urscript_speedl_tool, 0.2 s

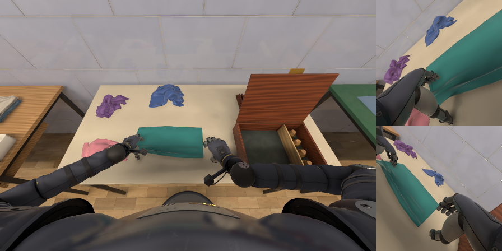R 98 586 230, -9 97 24, -35 -26 90, 50, tips 15 14 124, 21 79 125, 4 80 125, -13 80 122, -27 82 109. L -270 692 293, 1 100 1, 2 1 -100, 96, tips 14 8 124, 21 -101 125, 4 -104 125, -13 -102 122, -27 -98 106. Base. Head 0 57. Camera 707, 0 84 54, 100 0 0

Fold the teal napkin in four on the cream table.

speedl(in_tool([0.000, 0.000, 0.000, 0.00, 0.00, 0.00]), a=5) # right
rq_move(121) # right
set_thumb([0.000, 0.000, 0.000]) # right
set_index([0.000, 0.000, 0.000]) # right
set_middle([0.000, 0.000, 0.000]) # right
set_ring([0.000, 0.000, 0.000]) # right
set_little([0.000, 0.000, 0.000]) # right
speedl(in_tool([0.001, 0.002, -0.045, 0.00, 0.00, 0.00]), a=5) # left
rq_move(5) # left
set_thumb([0.000, 0.000, 0.000]) # left
set_index([0.000, 0.000, 0.000]) # left
set_middle([0.004, 0.006, 0.001]) # left
set_ring([0.000, 0.000, 0.000]) # left
set_little([0.000, 0.000, 0.000]) # left
set_base([0.000, 0.000, 0.00])
set_head([0.00, 0.00])
